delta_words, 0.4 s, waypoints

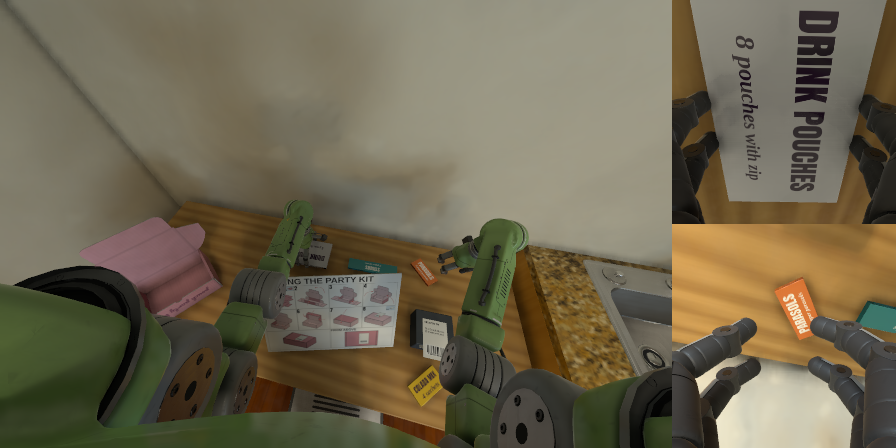R 391 689 333, -1 98 17, -100 0 -6, 40, tips 19 -28 147, 18 28 147, -18 28 147, -18 -28 146. L -122 811 460, 0 100 0, -21 0 -98, 109, tips 19 63 148, 18 -62 147, -18 -62 148, -18 63 147. Base. Camera 862, 0 81 59, 100 0 0

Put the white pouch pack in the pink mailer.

R right 0 open 1i500501500m500500500r500500500 L left 62 up 50 near 21 tipnear 1 ccw 7 close 15t500492501i500513502m500514502r500484502 B500500500
